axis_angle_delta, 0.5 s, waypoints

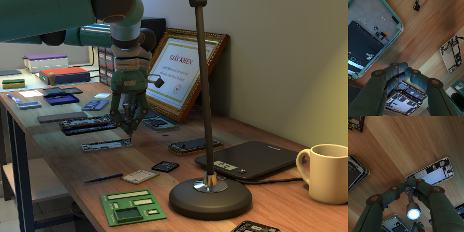R 503 -113 61, 1 0 -100, -84 54 -1, 3, tips 0 -9 145, 12 9 146, -12 13 145. L 563 42 37, -28 -12 -95, -70 -65 29, 0, tips 0 6 145, 12 -4 146, -12 -3 146. Base. Camera 71 -1256 391, 43 87 -25, 89 -45 -2

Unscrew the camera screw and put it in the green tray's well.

right position: 0.1 0.2 -0.2; rotation: -0.01 0.01 1.00 59.4; gripper: 0.0; thumb: 0.0 2.1 -1.1; index: 0.0 -1.0 -0.4; middle: 0.0 -2.3 -1.1
left position: 0.1 0.0 0.0; thumb: 0.0 -0.2 -0.1; index: 0.0 0.2 -0.1; middle: 0.0 0.2 0.0
base: 0.0 0.0 0.0
